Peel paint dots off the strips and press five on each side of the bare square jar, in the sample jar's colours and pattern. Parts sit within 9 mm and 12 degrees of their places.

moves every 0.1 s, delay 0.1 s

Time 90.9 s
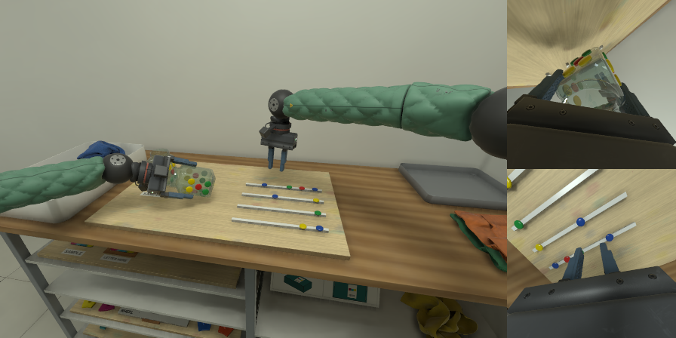C527 R518592427496600493409499541031e598523332 L448593411589534529501434575100e315561301

R529538506505482495500
R517539504504485496500e499521506
R507531501502490497500
R503519499
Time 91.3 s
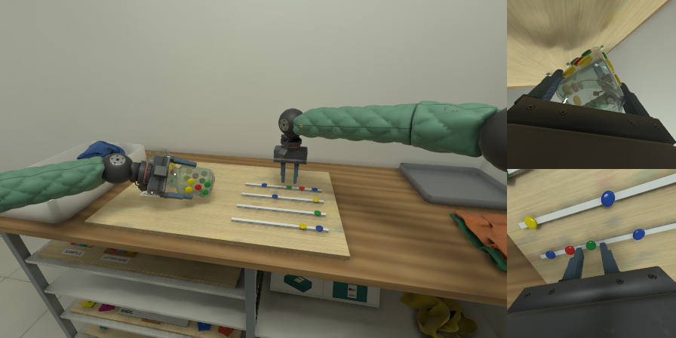C527 R528607430503600499402503519031e604529331 L448593411590534528502434575100e315561301

R500508498
hold
R501500499 L501497499
hold
R501500499500500500469
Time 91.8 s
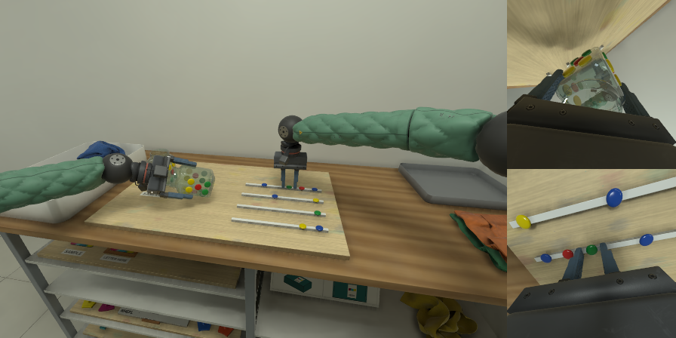C527 R529611430503600499402503517031e604531332 L448593411590534528502434575100e315561301

hold
hold
hold
hold
hold
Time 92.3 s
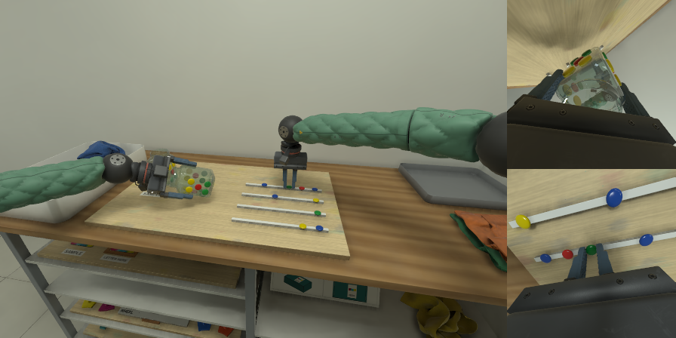C527 R529611430503600499402503517019e604531332 L448593411590534528502434575100e315561301

R500490498
R497479498500499501500
R484465495500496504500
R470461490500493506500
R456465486499490508500
